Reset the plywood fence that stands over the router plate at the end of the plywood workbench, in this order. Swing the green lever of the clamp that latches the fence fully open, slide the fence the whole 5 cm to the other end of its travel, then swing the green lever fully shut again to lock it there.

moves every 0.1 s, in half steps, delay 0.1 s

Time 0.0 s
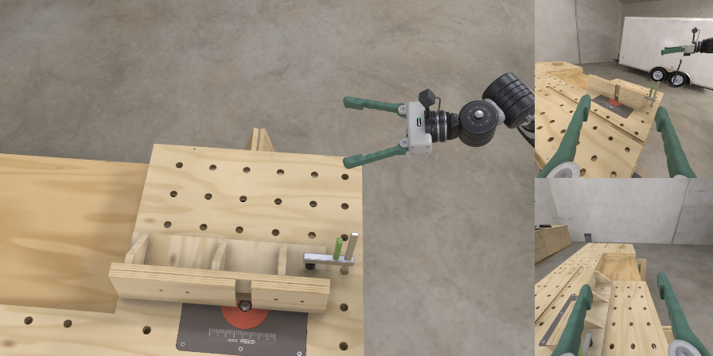C557 R542740434403524510506481598124e666767458 L541771282459514590591503541124e621809190

hold
R500494500 L500494500e501488484
R500478500e503478501 L500478500e502464461
R502460499501500502500e505462502 L500460500501500502500e502438449
R502448499e506448503 L500448500e502426447
R502442499e504438507 L502444499e497422452
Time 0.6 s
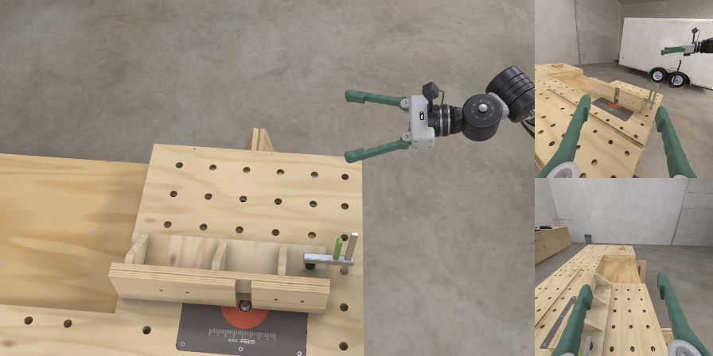C557 R543731434403522510506481598124e666759458 L541763282459513590591504541124e621797180

R500448500e505444504 L501450497e501428463
R500456500500500500500e506452499 L499456498e505432470
R500458500e508456498 L500458500e506432472
R500464500e509460495 L500464500e508432473
R498480501499500498500e511474490 L500480500e516436475
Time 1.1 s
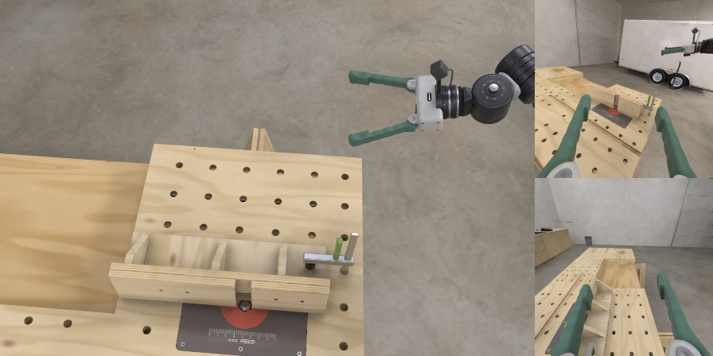C557 R543718434403522510506481598124e668745459 L541750282459513590591504541124e622777171

R498500501e511488490 L500498500499500498500e514456479
R500506500499500498500e505496497 L500506500e507482487
R500506500
hold
hold
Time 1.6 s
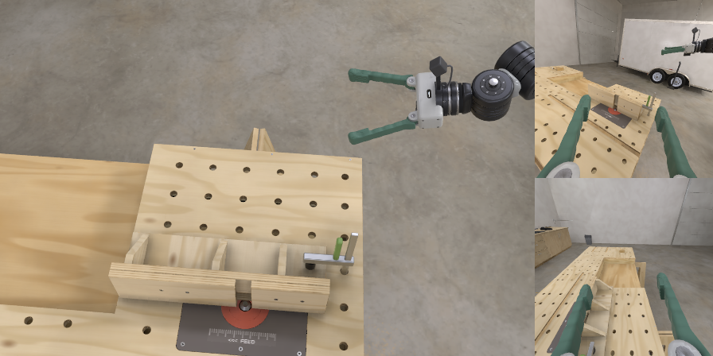C557 R542719434403524510506481598124e669743457 L541750282459514590591503541124e623771168

R501520488498500496460
R500546475495500491460
R500570462493502488460
R502588452493502486460
R502596449489502483460
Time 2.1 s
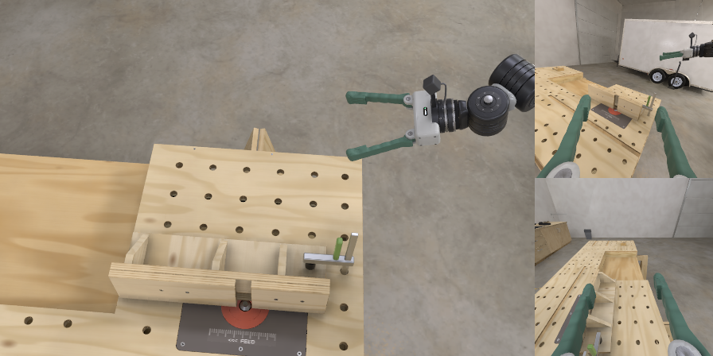C557 R543733426406532510505485599100e669745457 L541750282459514590591503541124e623771168

R502596447489502483460
R502596449491502482460
R502596449491502482469
R501592454492502484500e476540476
R500588457493502486500e481552467
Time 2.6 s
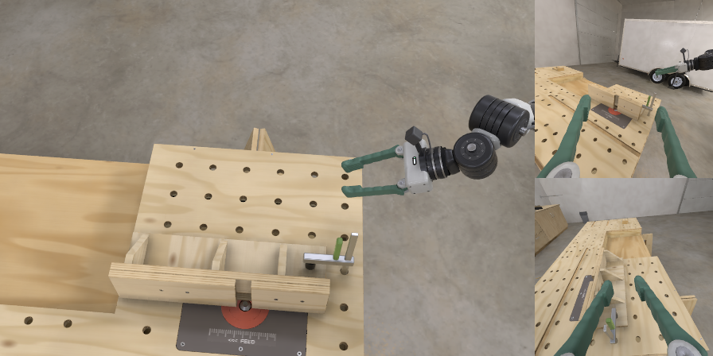C557 R543760412412547509506493600040e664752453 L541750282459514590591503541124e623771168

R501582459493502486500e486550465
R501576463493502488500e491548462
R499572469494502489500
R498568474495502491500
R496558480496502493500
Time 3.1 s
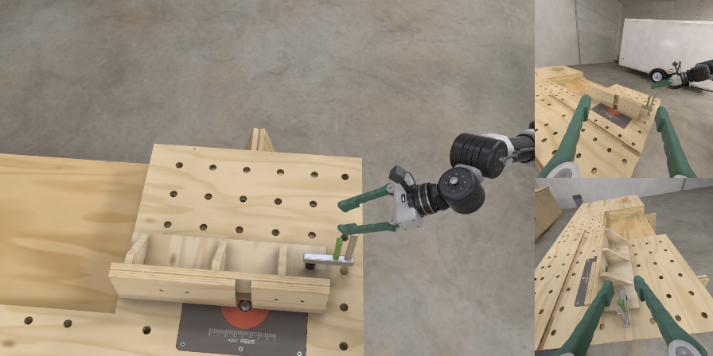C557 R543781403418557508508498600040e663766441 L541750282459514590591503541124e623771168

R497556481497502495500
R496548488498500496500
R495542494499500498500
R492538497
R491540500
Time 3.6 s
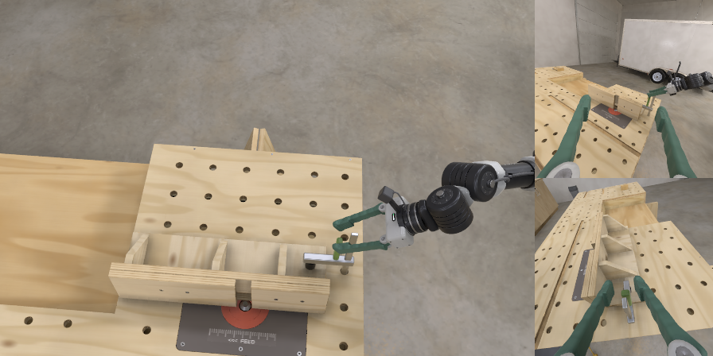C557 R542794400421560507509499600040e669775432 L541750282459514590591503541124e623771168

R493536504e522518473
R495530503
R496518502
hold
hold
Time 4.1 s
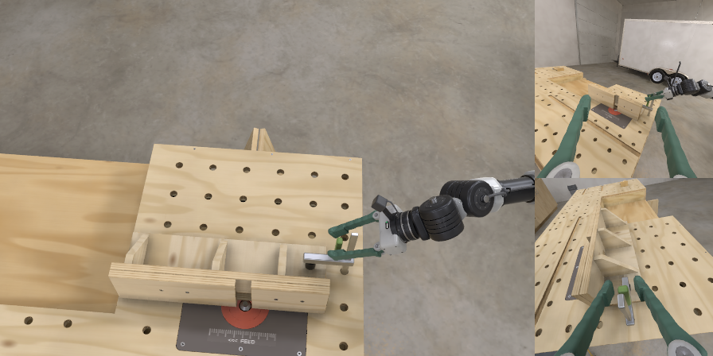C557 R540801400420560507509499600040e672778427 L541750282459514590591503541124e623771168

hold
hold
R499500498500500500460
hold
hold
hold
